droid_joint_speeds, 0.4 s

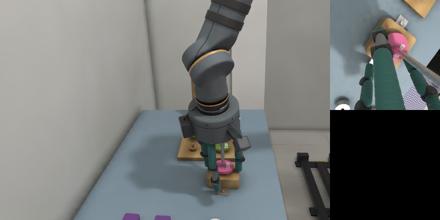R joints -25 6 66 90 -36 40 41, 573 111 39, -4 -28 -96, -17 -95 28, 69. Torso joints 837. Base. Camera 529 752 476, 23 -89 -39, -97 -21 -9

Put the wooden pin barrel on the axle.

[-0.02, -0.04, -0.26, 0.07, 0.06, 0.20, -0.16, 0.56, 0.000, 0.000, 0.000, 0.000]
